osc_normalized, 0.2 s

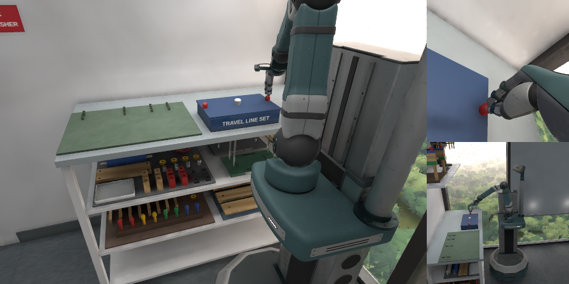R -89 -485 107, -4 -13 -99, -32 -94 14, 0, tips 15 41 125, 24 51 126, 7 51 126. Base. Camera 404 506 460, -21 -85 -49, -97 24 1

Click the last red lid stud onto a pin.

[0.000, 0.000, 0.000, 0.000, 0.000, 0.000, 1.00, 0.000, 0.000, 0.000, 0.000, -0.006, -0.003, -0.001, -0.006, -0.003, 0.000, 0.000, 0.000]
